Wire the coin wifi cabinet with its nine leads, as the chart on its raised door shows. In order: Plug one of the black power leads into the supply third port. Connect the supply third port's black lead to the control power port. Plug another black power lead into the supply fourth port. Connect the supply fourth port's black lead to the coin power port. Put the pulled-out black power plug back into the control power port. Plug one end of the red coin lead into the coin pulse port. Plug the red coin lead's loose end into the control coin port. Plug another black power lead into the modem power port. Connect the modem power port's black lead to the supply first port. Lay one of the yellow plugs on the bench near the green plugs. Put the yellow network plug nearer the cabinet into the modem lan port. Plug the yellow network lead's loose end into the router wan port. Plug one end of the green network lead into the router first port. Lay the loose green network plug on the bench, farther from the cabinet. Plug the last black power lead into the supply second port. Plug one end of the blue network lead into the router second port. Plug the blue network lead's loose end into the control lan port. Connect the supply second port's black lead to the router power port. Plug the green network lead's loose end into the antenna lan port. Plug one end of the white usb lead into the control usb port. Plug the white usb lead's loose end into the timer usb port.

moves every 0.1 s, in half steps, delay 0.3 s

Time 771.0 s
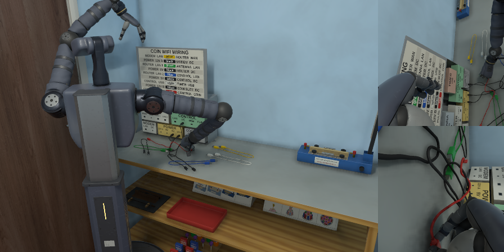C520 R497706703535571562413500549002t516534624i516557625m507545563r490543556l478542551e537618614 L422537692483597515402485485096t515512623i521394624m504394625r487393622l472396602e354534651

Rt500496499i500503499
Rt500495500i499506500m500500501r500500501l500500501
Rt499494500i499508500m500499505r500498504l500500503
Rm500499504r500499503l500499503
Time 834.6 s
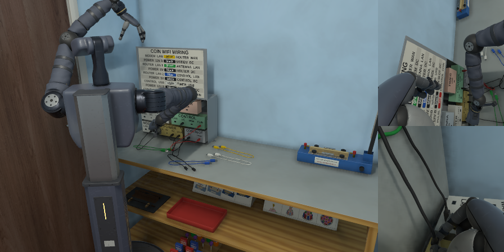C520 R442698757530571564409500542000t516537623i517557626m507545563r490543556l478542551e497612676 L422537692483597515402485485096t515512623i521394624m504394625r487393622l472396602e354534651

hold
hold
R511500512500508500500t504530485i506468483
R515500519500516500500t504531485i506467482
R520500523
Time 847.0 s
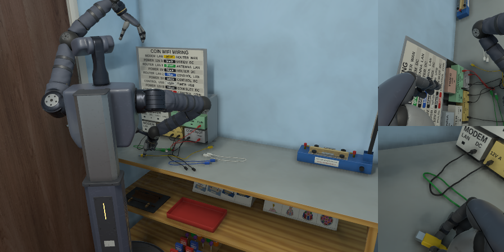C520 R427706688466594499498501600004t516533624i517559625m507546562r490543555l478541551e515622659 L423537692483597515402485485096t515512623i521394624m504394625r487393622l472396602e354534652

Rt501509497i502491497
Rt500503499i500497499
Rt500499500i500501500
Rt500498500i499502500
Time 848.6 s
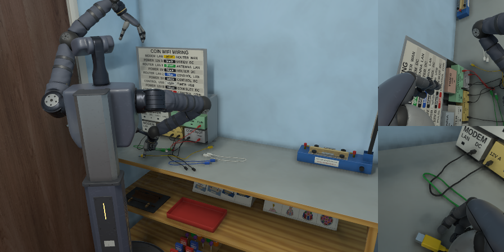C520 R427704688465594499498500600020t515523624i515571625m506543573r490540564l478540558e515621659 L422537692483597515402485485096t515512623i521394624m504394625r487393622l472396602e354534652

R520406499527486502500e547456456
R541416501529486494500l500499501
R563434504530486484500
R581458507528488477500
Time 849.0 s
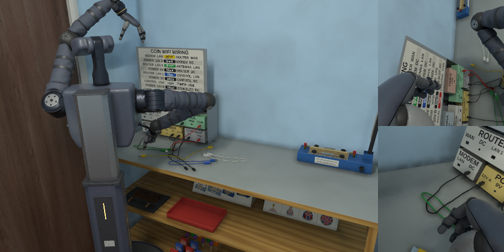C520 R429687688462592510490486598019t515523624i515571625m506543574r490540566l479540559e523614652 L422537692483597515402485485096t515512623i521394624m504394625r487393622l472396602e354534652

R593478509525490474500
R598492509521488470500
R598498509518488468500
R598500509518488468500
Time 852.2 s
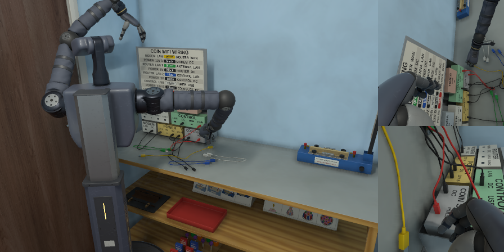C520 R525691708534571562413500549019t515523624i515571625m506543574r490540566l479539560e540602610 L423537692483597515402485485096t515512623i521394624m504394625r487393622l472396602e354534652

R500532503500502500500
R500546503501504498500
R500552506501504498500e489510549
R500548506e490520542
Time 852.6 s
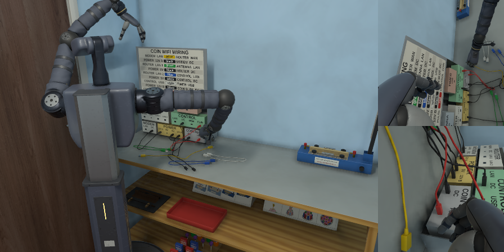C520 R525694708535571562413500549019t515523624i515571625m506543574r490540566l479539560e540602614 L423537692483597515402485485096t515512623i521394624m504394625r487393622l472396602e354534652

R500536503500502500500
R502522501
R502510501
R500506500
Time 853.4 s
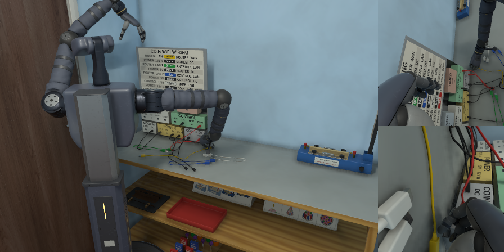C520 R526706710536570561414500551019t515523624i515571625m506543574r490540566l479539560e537605625 L422537692483597515402485485096t515512623i521394624m504394625r487393622l472396602e354534652

R498502499e502508489
Rt500505500i500495500
Rt500505500i500495500
Ri500495500
Rt500504500i500494500
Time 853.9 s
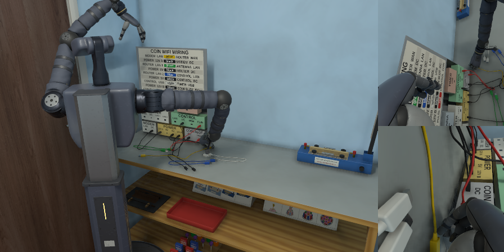C520 R526706709538570560415500553014t515527624i515568626m506543574r490540566l479539560e538606623 L422537692483597515402485485096t515512623i521394624m504394625r487393622l472396602e354534651

Rt500505500i500494500
R500498500t500501500i500498500
R500494500t501511497i502489496m500500499r500500499l500501499
R500486500t503520493i504480492m500500497r500500497l501500497
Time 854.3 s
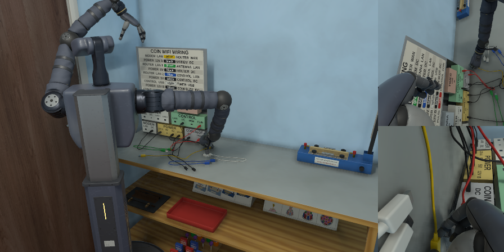C520 R526706709537570560415500553008t515531625i515563626m506543574r490540566l479539560e538606623 L422537692483597515402485485096t515512623i521394624m504394625r487393622l472396602e354534651

R500470500t502516494i503485494l501500497
R498454499t501512496i501491497m500500497r500500497l501500497
R492428493t501510497m500500497r500500497l501500497
R485412490m500500497r500500497
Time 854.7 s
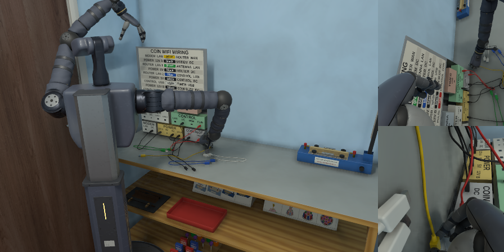C520 R526704709537570560415500553002t515534624i517558625m506543573r490540564l479539558e538605621 L423537692483597515402485485096t515512623i521394624m504394625r487393622l472396602e354534651

R485428487t502511497i501490497m500500497r500500497l500500498
R485454490m500500497r500500497l500500498e503490466
R487470494t503513496i502488496m500500497e500482484 Le493494502
R487472494t502510497i502490497m500500497r499501498l500501498e501476490 Le496496502
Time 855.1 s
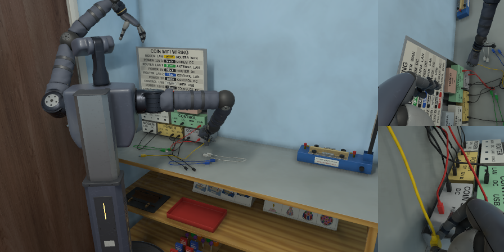C520 R524689708538570560415500553001t515535624i516558625m506543569r491540560l480539555e540602607 L423537692483597515402485485096t515512623i521394624m504394625r487393622l472396602e354534651

R485472490m500500497e501472493 Le500500500
R486470488e500468494 Le500500500
R484468491m500501498r500501499l500501499e498464499 Le501500498
R475462492e496460505
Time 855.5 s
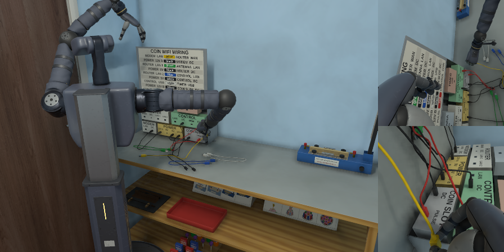C520 R521682706536571561415499552001t516535624i516558625m506544565r490540558l479540552e540599603 L423537692483597515402485485096t515512623i521394624m504394625r487393622l472396602e353533652

R466458494e496454505
R458450493r500502499l500501500e495448503
R454450492e493442508
R449462504e493458523
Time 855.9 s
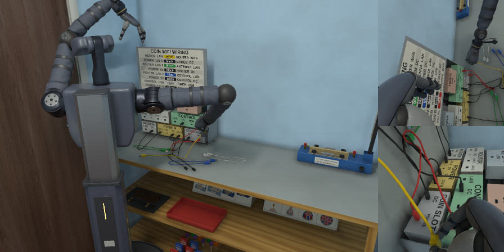C520 R518676704537570561415499553001t516535624i517558625m506545563r490541557l478541551e540591603 L422537692483597515402485485096t515512623i521394624m504394625r487393622l472396602e354534651

R444472515e493468539
R440478520e489468552
R441484523500498500500e486468562
R441492528e482472572
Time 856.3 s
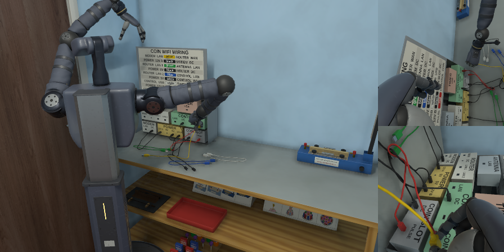C520 R508667704538570560415500553001t516535624i517558625m506545563r490543556l478542551e538581608 L422537692483597515402486485096t515512623i521394624m504394625r487393622l472396602e354534651

R441496531t501511496i501489496e478476577
R434496536t502514495i502487495e468472589
R419498544t502517493i503484493e446460614
R404500552t501514495i502487495e416448636
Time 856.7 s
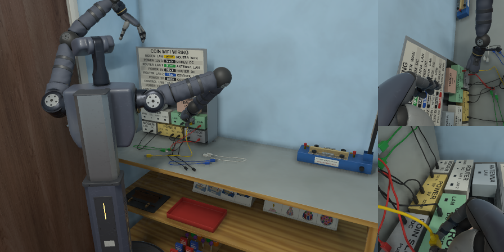C520 R496664709538570560415501552001t516535624i517558625m506545563r490543556l478542551e534575623 L423537692483597515402485485096t515512623i521394624m504394625r487393622l472396602e354534651

R398500557500498500500t502517494i502484493e382442641
R398500557t503519493i502481492e355440631
R415500546500496503500t503516494i502484493e382464590
R455498524502496504500t503513496i501487495e445488539
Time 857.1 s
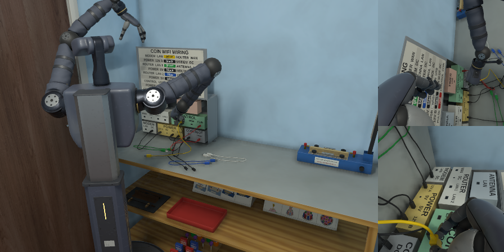C520 R478664719537570560415500552000t515536623i517558625m506545563r490543556l478542551e516564651 L423537692483597515402485485096t515512623i521394624m504394625r487393622l472396602e354533651

Rt503516494i501484493e491500508
R505500497t503516494
Rt501510497i501491497m500501499l500500499
Rt501510497
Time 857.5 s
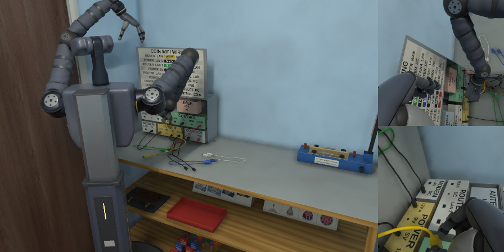C520 R463664727535571561414499551001t516535624i517558625m506545563r490543556l478542551e500559663 L422537692483597515402486485096t515512623i521394624m504394625r487393622l472396602e354533651

hold
hold
R500498500
hold
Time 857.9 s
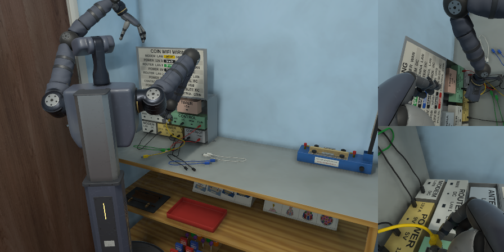C520 R464664727535571561414499550002t516535624i516558625m506546562r490543556l478542550e501560663 L423537692483597515402485485096t515512623i521394624m504394625r487393622l472396602e354533651

hold
hold
hold
hold
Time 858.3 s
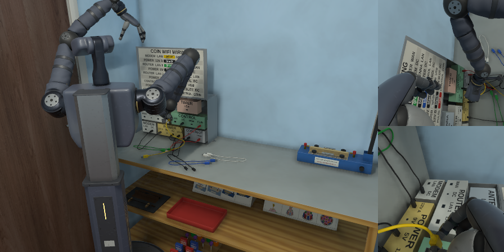C520 R464664727535571561414499550003t516535624i516559625m506546562r490543556l478542550e501559663 L423537692483597515402485485096t515512623i521394624m504394625r487393622l472396602e354533651

Rt500506498i501494498
Rt500501500i500499500
Rt500499500i500501500
Rt500498500i500502500
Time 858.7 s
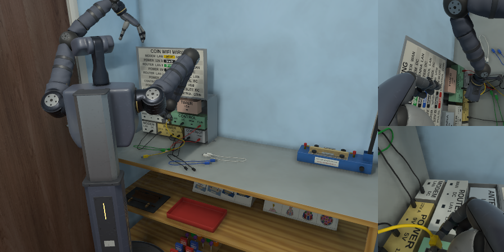C520 R464664727535571562414499550004t516534624i516560625m506546562r490543556l478542550e501559663 L422537692483597515402485485096t515512623i521394624m504394625r487393622l472396602e354533651

Rt501497500i500503500
Rt500494500i499506500m500500502r500499502l500499501
Rm500497504r500497504l500499503
Rm500497506r500499505l501498506
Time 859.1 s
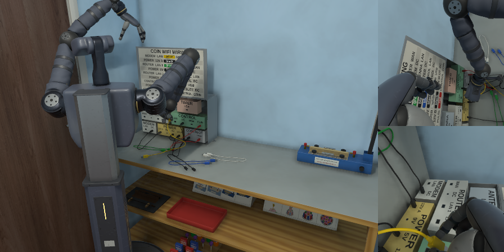C520 R464664727535571561414499550008t516531624i516562626m506546562r490543556l478542550e501559663 L422537692483597515402485485096t515512623i521394624m504394625r487393622l472396602e354533651

Ri500501500m500499505r500499503l501500504
Rm500500504r500501504l501500502
R500494500l500500502
R500484500m500500502r500501503
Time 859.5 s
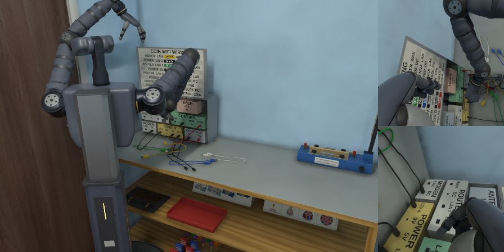C520 R464664727535571561414499550014t516526624i515568626m506543568r490541561l478540555e501559663 L422537692483597515402485485096t515512623i521394624m504394625r487393622l472396602e354533651

R501466498502498501500m500500502r500500502
R503454497m500500502l500500502
R503466500m500500502r500499501
Rm500500502
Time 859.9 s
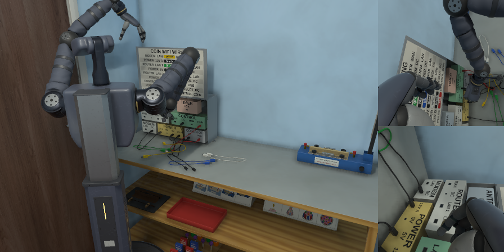C520 R464660727534571562413498550014t515526624i515568626m507543570r490542564l478540557e501557660 L422537692483597515402485485096t515512623i521394624m504394625r487393622l472396602e354533651

R500500500m500500502r500499501
Rm500501502l501499501
hold
hold
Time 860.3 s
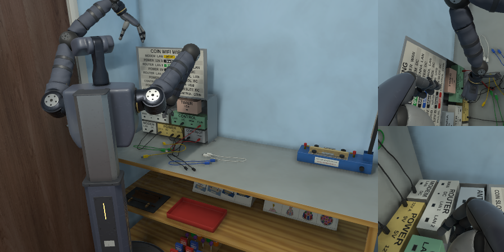C520 R464656727534571562413498550014t515526624i515568626m507543573r490541565l478540559e501553658 L422537692483597515402485485096t515512623i521394624m504394625r487393622l472396602e354533651

hold
hold
hold
R508498488500494503500t499497500i500503500
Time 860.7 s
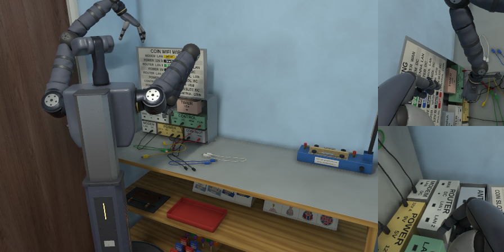C520 R464656727534570562413498550015t515526624i515568626m507543574r490540566l479539560e501553658 L422537692483597515402485485096t515512623i521394624m504394625r487393622l472396602e354533651

R518496476503488505500
R531492461506484511500t500497500
R538490451508482515500
R536494446508484515500
R531498450508484515500
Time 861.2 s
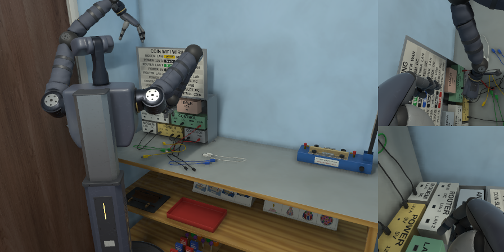C520 R466655724529570565411495545018t515524624i515570626m507544574r490540566l479539560e513557650 L422537692483597515402486485096t515512623i521394624m504394625r487393622l472396602e353533651

R518506458508484515500
R509512465508484512500
R500514479506486508500
R495514490503490503500
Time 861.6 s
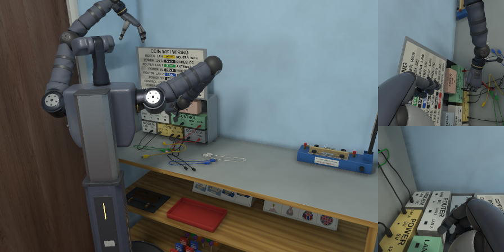C520 R473654713512568572407482533020t515523624i515571626m507544574r490540566l479539560e534575625 L423537692483597515402485485096t515512623i521394624m504394625r487393622l472396602e354533651

R500516494501492498500e509556471
R502514494501494498500e508560467 Le503500500
R491512495503490500500e503562476
R475522502503484500500e500572494 Le500500500
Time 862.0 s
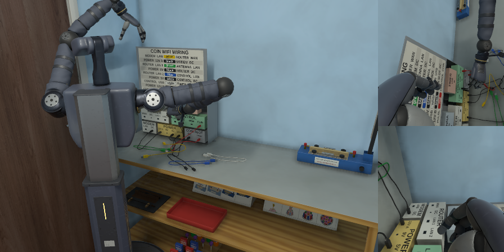C520 R473657709502566575405477523020t515523624i515571626m507544574r490540566l479539560e539592614 L423537692483597515402485485096t515512623i521394624m504394625r487393622l472396602e354533651

R465538510503482497500e495590506
R455546522502482494500e488588526
R447548531501484490500
R442552537501484487500
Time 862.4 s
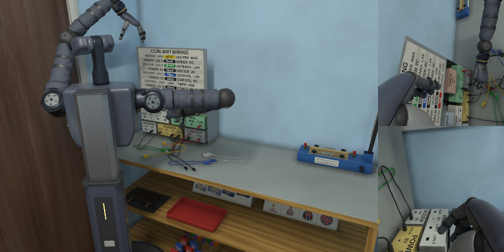C520 R469662708496564576404477514020t515523624i515571626m507544574r490540566l479539560e539609611 L423537691483597515402485485096t515512623i521394624m504394625r487393622l472396602e354534651

R442554540499486483500
R453560542494492482500
R475568544492500482500
R491570540490504484500
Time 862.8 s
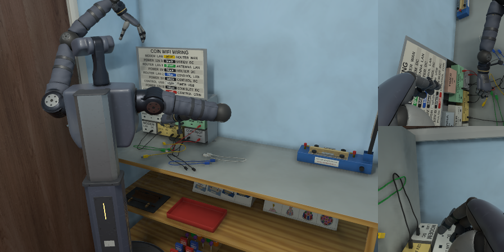C520 R458673715492564576401485502020t515523624i515571626m507544574r490540566l479539560e533628621 L422537692483597515402485485096t515512623i521394624m504394625r487393622l472396602e354534651

R498558530492504488500
R498538517494502492500
R500516506
hold
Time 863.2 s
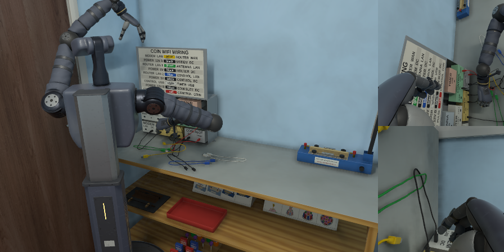C520 R453687724500569572400498502020t515523624i515571626m507544574r490540566l479539560e525640630 L422537692483597515402485485096t515512623i521394624m504394625r487393622l472396602e354534651

hold
hold
R496504502
R489510504
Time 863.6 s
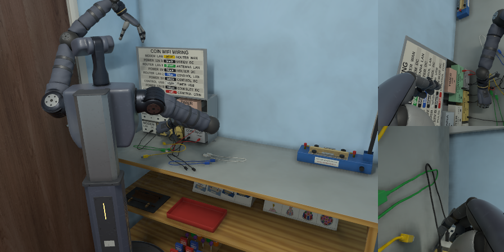C520 R453691725502571571400500502020t515523624i515571626m507544574r490540566l479539560e524641631 L422537692483597515402485485096t515512623i521394624m504394625r487393622l472396602e354534651

R478522507
R471532509
R474538509
R481536507
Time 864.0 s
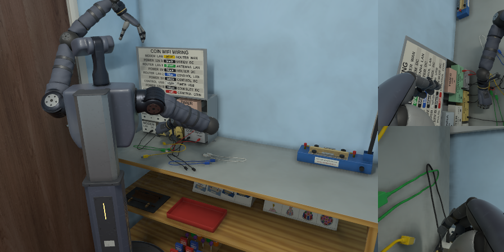C520 R451693726502571571400500502020t515523624i515571626m507544574r490540566l479539560e522643632 L423537692483597515402485485096t515512623i521394624m504394625r487393622l472396602e354534651

R489530504
R496522499
R501512498
R500504500
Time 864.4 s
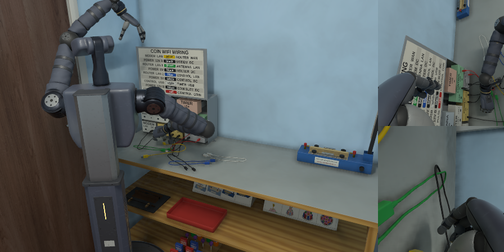C520 R447701728502571570400500502020t515523624i515571626m507544574r490540566l479539560e517648634 L422537692483597515402485485096t515512623i521394624m504394625r487393622l472396602e354534651

hold
R497502500
R496500499
R493500496
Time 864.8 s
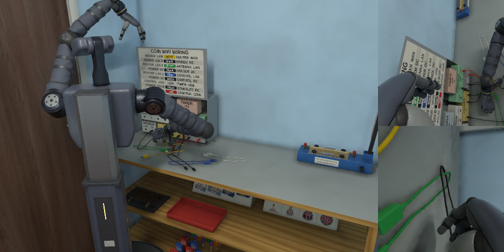C520 R447702728502571571400500502020t514523624i515571626m507544574r490540566l479539560e517649634 L422537692483597515402485485096t515512623i521394624m504394625r487393622l472396602e354534651

R491500495
R491498495
R493500496
R493500496
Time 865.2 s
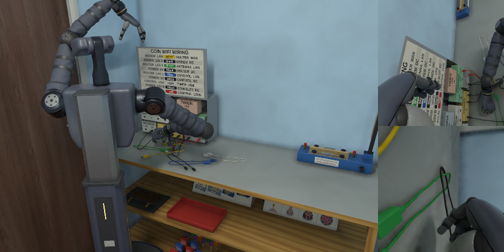C520 R446702727502571571400500502020t514522624i515571626m507544574r490540566l479539560e516649634 L423537692483597515402485485096t515512623i521394624m504394625r487393622l472396602e354534651

R493502496
R493504496t501501500
R494504498
R494504498
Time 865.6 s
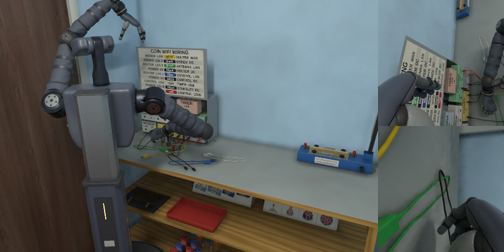C520 R444702726502571571400500502020t515522624i515571626m507544574r490540566l479539560e516650633 L422537692483597515402485485096t515512623i521394624m504394625r487393622l472396602e354534651

R496504499
R498504499t500499500
hold
hold
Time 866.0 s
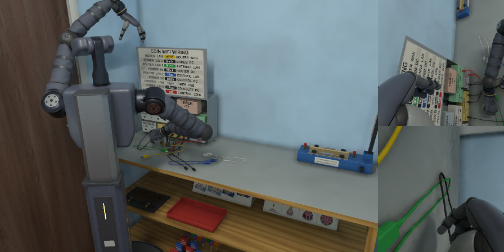C520 R443703726502571571400500502019t515523624i515571626m507544574r490540566l479539560e515651633 L422537692483597515402485485096t515512623i521394624m504394625r487393622l472396602e354534651

R500496500500502500500
R500488500
R503476500
R511462496500502500500
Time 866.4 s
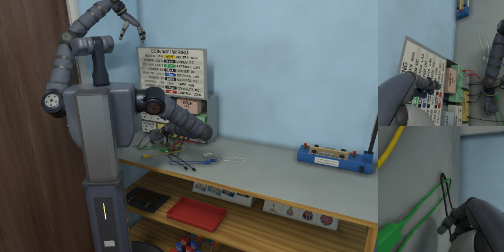C520 R443703726502571571400500503019t515523624i515571626m507544574r490540566l479539560e515651633 L422537692483597515402485485096t515512623i521394624m504394625r487393622l472396602e354534651

R526452491
R537452487500502500500
R536462489
R523478491500502500500
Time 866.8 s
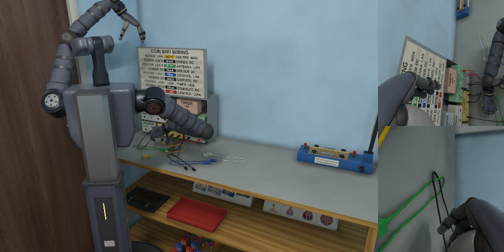C520 R445696725503571570400500504020t515523624i515571626m507544574r490540566l479539560e518648632 L422537692483597515402485485096t515512623i521394624m504394625r487393622l472396602e354534651

R510490498
R503498500
hold
hold
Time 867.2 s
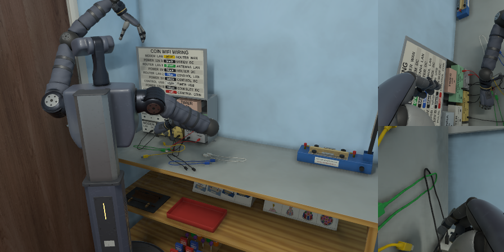C520 R451691723504571571400500505020t515523624i515571626m507544574r490540566l479539560e523643629 L423537692483597515402485485096t515512623i521394624m504394625r487393622l472396602e354534651

R502506501t500502500i500498500
R503516503t500504500i500494499
R509532505499498502500t500502500i500498500
R512546508
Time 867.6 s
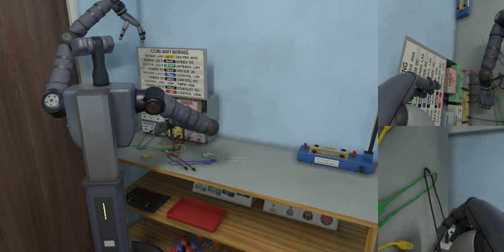C520 R451691723504571570400500505019t515523624i515570626m507544574r490540566l479539560e523643629 L422537692483597515402485485096t515512623i521394624m504394625r487393622l472396602e354534651

R513550509497498500500
R509548508497496500500
R506536505
R502524504
